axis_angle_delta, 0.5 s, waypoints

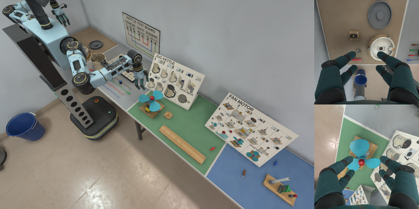R 262 -599 235, 8 -16 -98, 90 43 1, 59, tips 18 -38 131, 19 37 131, -19 38 131, -19 -38 131. L 292 399 272, 7 -5 -100, 2 -100 5, 46, tips 19 31 131, 19 -31 131, -19 -31 131, -19 31 131. Base. Camera -211 -1108 1020, 43 35 -83, 65 -76 2

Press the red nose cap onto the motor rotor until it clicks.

right position: -2.1 9.8 1.5; rotation: 0.45 0.21 -0.87 6.5; gripper: 6.0; thumb: 0.0 0.0 0.0; index: 0.0 0.0 0.0; middle: 0.0 0.0 0.0; ring: 0.0 0.0 0.0
left position: 0.0 0.0 0.0; rotation: 0.10 -0.99 -0.01 0.4; gripper: 4.6; thumb: 0.0 0.0 0.0; index: 0.0 0.0 0.0; middle: 0.0 0.0 0.0; ring: 0.0 0.0 0.0
base: 0.0 0.0 0.0
